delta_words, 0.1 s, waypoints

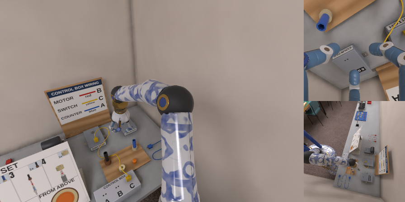R -167 588 589, -11 98 17, -88 -17 44, 50, tips 0 -33 146, 28 17 147, -28 16 147. Base. Head -33 35. Camera 1547, 0 57 82, 100 0 0

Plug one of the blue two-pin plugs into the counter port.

R right 100 down 30 tipnear 5 ccw 19 tipright 6 open 1i501500500m500500500 B500500500 E500503
